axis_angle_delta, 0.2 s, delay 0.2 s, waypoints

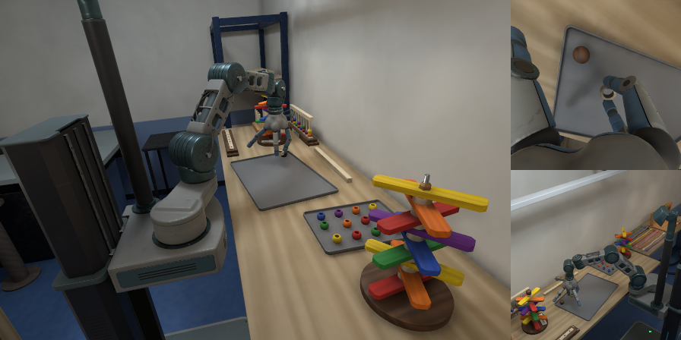R 458 474 69, 0 0 -100, -33 -94 0, 140, tips 0 -126 136, 31 0 164, 0 33 163, -126 0 136. Base. Camera 177 -643 498, 14 90 -42, 98 -19 -8

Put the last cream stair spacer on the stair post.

position: 0.5 -9.7 3.6; rotation: -0.76 -0.05 0.64 0.1; gripper: 13.8; thumb: 0.0 0.1 0.0; index: -0.3 0.0 -0.1; middle: 0.0 -0.3 -0.1; ring: -0.1 0.0 0.0
base: 0.0 0.0 0.0
